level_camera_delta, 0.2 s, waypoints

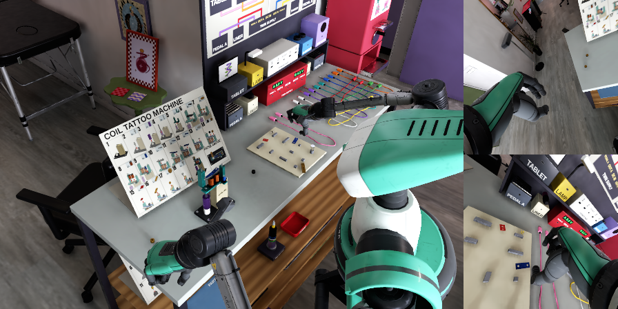R 253 991 1334, -8 98 19, -52 -20 83, 32, tips 16 13 113, 16 76 109, 6 44 74, -10 40 66, -21 39 59. L -123 753 495, 0 100 0, 93 0 -38, 21, tips 15 -29 124, 24 -65 125, 6 -65 126, -10 -40 66, -21 -40 59. Base. Camera 1950, 0 65 76, 100 0 0

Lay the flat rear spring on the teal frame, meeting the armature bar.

R502505497494482495486t501512493i501491498m500500500r500500500l500500500 L500500500500500500501t500500500m500500500r500500500l500500500
